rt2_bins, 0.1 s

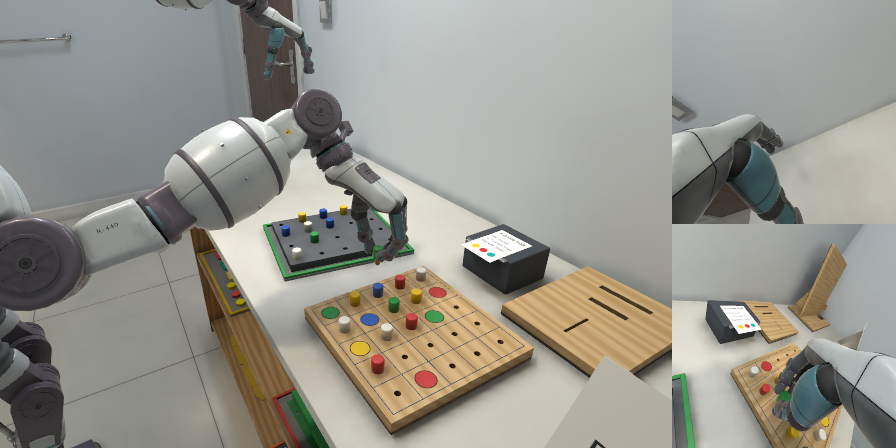R 644 -607 115, 1 1 -100, 28 -96 0, 9, tips 22 45 152, 34 73 154, 9 75 154. L 879 -2 340, 0 0 -100, -100 0 0, 119, tips 22 14 152, 30 -130 154, 6 -130 154. Camera 174 -1078 512, 55 69 -47, 77 -64 -3

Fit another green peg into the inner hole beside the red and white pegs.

0 119 112 128 128 128 126 255 128 128 128 128 128 128 128 128 128 128 128 128 128 128 128 0 128 128 128 128 128 128 128 128 128
